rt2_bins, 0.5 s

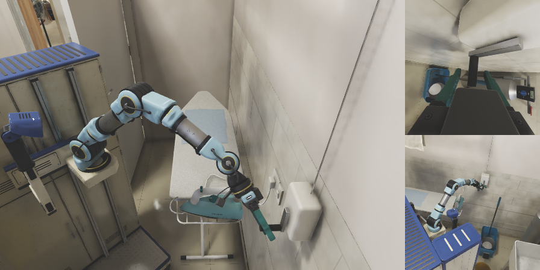R 335 -914 1139, -8 -75 -65, -52 -53 67, 56. Camera -132 -1097 1846, 58 56 -59, 69 -72 -1

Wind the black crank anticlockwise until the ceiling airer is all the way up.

0 105 181 151 128 128 128 78
